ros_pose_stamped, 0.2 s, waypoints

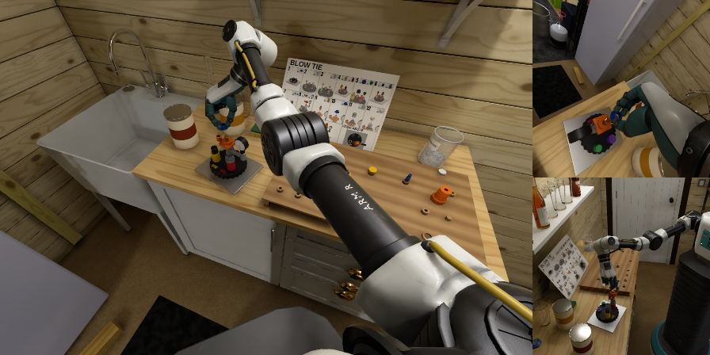R 659 -121 1135, -1 6 -100, 25 97 5, 10, tips 15 34 124, 24 58 125, 6 59 125, -10 43 56, -22 41 51. Base. Head -21 48. Camera 67 -31 1548, 62 -24 -75, -36 -93 0
pose: {position: {x: 0.6589, y: -0.1207, z: 1.1354}, orientation: {x: -0.126, y: -0.992, z: -0.027, w: 0.009}}
gripper: {position: 0.0098}
thumb: {thumb_x: 0.0149, thumb_y: 0.0337, thumb_z: 0.1243}
index: {index_x: 0.0243, index_y: 0.0583, index_z: 0.1254}
middle: {middle_x: 0.0058, middle_y: 0.0587, middle_z: 0.1253}
ring: {ring_x: -0.0100, ring_y: 0.0432, ring_z: 0.0555}
little: {little_x: -0.0218, little_y: 0.0414, little_z: 0.0510}
base: {forward: 0.0000, left: 0.0000, turn_left: 0.000}
head: {pan: -0.367, tilt: 0.839}

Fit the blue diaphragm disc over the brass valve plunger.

pose: {position: {x: 0.6541, y: -0.1221, z: 1.1248}, orientation: {x: -0.126, y: -0.992, z: -0.027, w: 0.009}}
gripper: {position: 0.0000}
thumb: {thumb_x: 0.0160, thumb_y: 0.0444, thumb_z: 0.1213}
index: {index_x: 0.0228, index_y: 0.0529, index_z: 0.1235}
middle: {middle_x: 0.0063, middle_y: 0.0535, middle_z: 0.1224}
ring: {ring_x: -0.0102, ring_y: 0.0435, ring_z: 0.0553}
little: {little_x: -0.0214, little_y: 0.0414, little_z: 0.0510}
base: {forward: 0.0000, left: -0.0002, turn_left: 0.000}
head: {pan: -0.364, tilt: 0.838}
